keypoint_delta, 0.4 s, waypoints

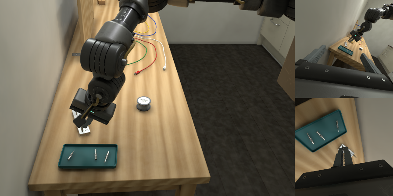R -163 562 614, -40 88 27, -90 -43 8, 6. L -105 481 212, -35 7 94, 92 -15 35, 110. Base. Camera 666, 3 60 80, 100 -5 0

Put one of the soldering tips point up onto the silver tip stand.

R524505571443482433462483450 L500500500 B500500500
